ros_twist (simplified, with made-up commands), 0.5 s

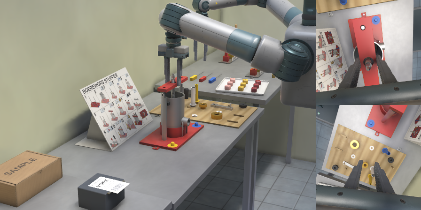R 605 -301 297, 0 0 -100, 97 24 0, 33. L 625 -21 246, 0 0 -100, -100 3 0, 44. Camera -261 1982 884, 41 -85 -32, -90 -43 0

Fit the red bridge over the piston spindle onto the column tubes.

right_twist: {linear: {x: 0.000, y: 0.000, z: 0.000}, angular: {x: 0.00, y: 0.00, z: 0.00}}
right_gripper: {position: 0.033}
left_twist: {linear: {x: 0.000, y: 0.002, z: -0.026}, angular: {x: 0.00, y: 0.00, z: 0.00}}
left_gripper: {position: 0.033}
